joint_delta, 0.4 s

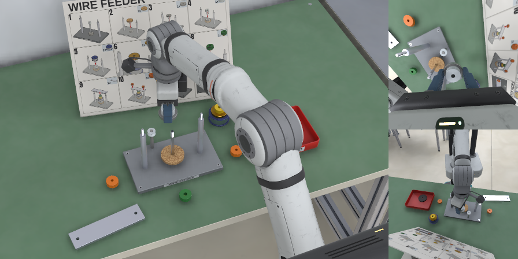R joints 5 30 77 0 73 -62, 655 -55 976, 0 0 -100, 83 -55 1, 44. Torso joints 371. Camera -191 506 2099, 52 -39 -76, -59 -81 2

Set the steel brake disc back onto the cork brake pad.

R480413593500499353490
